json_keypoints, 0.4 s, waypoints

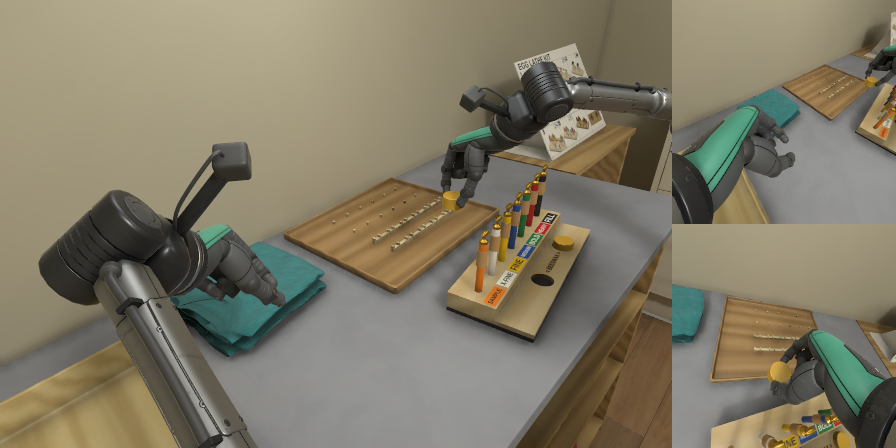R 631 -64 160, 12 24 -96, 90 -43 0, 19, tips 15 23 124, 16 69 125, 7 45 63, -10 41 57, -22 42 51. L 610 336 194, -19 -54 -82, -94 35 -1, 8, tips 15 -31 124, 16 -63 125, 6 -44 74, -10 -40 66, -22 -39 60. Base. Camera 255 538 489, 66 -57 -48, -68 -73 -7
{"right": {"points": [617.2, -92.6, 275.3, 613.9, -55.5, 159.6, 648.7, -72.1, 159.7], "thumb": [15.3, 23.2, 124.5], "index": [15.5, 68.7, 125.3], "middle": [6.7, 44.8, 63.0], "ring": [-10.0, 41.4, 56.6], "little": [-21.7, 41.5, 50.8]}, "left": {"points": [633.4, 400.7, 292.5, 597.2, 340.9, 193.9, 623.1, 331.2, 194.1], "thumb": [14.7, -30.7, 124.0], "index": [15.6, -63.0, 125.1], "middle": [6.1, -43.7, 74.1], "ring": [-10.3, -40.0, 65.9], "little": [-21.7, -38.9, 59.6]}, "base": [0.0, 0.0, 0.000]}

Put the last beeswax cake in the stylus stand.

{"right": {"points": [530.0, -121.9, 315.1, 536.6, -89.2, 199.2, 556.0, -102.0, 199.1], "thumb": [16.3, 35.2, 122.2], "index": [16.9, 57.0, 122.3], "middle": [6.8, 44.7, 62.9], "ring": [-9.9, 42.3, 56.1], "little": [-21.2, 41.1, 51.5]}, "left": {"points": [633.6, 400.8, 292.0, 597.6, 341.1, 193.4, 623.2, 331.6, 193.6], "thumb": [14.9, -31.0, 124.1], "index": [15.2, -63.4, 125.0], "middle": [5.9, -43.3, 73.6], "ring": [-10.4, -40.1, 66.1], "little": [-20.7, -38.6, 59.5]}, "base": [0.0, -0.2, 0.000]}
